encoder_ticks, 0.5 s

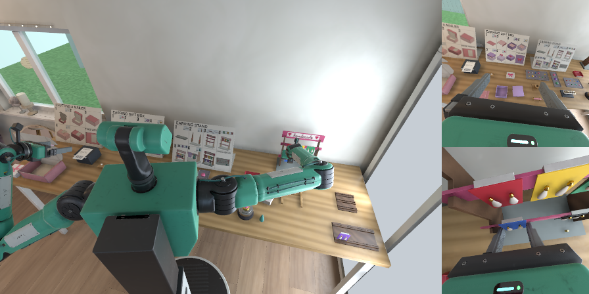R joints 78 78 -105 77 -98 33 22, 610 -694 92, 52 -12 -85, -26 -96 -2, 47. L joints -18 58 80 138 -77 93 7, 336 453 488, 80 -29 -53, -34 -94 0, 110. Torso joints 678. Base. Camera -413 -236 1096, 76 -2 -65, -3 -100 -2
2941,2935,851,2922,935,2418,2298,47,1840,2713,2958,3619,1172,3104,2132,110,678,0,0,2048

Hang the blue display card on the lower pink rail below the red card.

2926,2929,847,2917,930,2400,2307,45,1840,2713,2958,3619,1172,3104,2132,110,678,0,0,2048
